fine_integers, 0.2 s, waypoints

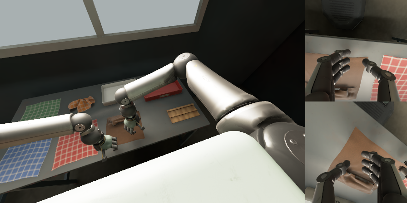R 411 12 892, 1 1 -100, -59 80 0, 28, tips 0 -24 144, 23 22 146, 0 21 146, -23 21 146. L 340 186 866, 0 0 -100, 0 100 0, 30, tips 0 25 145, 23 -23 147, 0 -23 147, -23 -22 147. Base. Head -18 54. Camera 125 -21 1543, 56 -18 -81, -31 -95 0
41085,1167,89208,-9800,29740,60,2764,0,-2399,14409,2303,2180,14618,0,2134,14598,-2303,2110,14610,34019,18623,86579,-69,31376,-29,3026,0,2500,14478,2303,-2256,14654,0,-2297,14669,-2303,-2247,14656,0,0,0,-3154,9410

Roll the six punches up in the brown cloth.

39499,832,88642,-7622,30419,91,3033,0,-2504,14467,2303,2336,14650,0,2311,14619,-2303,2286,14631,34030,18634,86615,-72,31374,-36,2994,0,2477,14468,2303,-2287,14661,0,-2286,14674,-2303,-2256,14638,5,7,0,-3156,9409
